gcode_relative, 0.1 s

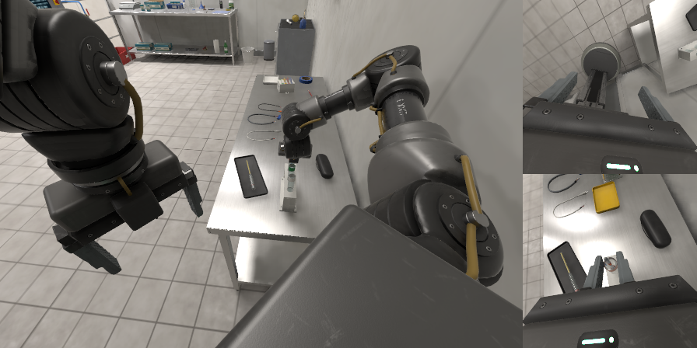R 475 -587 1008, 43 -56 -71, -80 -61 0, 24. L 312 -55 1266, 0 0 -100, 0 -100 0, 110. Camera 108 -57 1526, 51 -49 -71, -70 -72 0

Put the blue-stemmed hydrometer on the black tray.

T1 G91 G1 X0.1 Y0.3 Z-0.4 A0.0 B0.1 C-0.1 S19.6
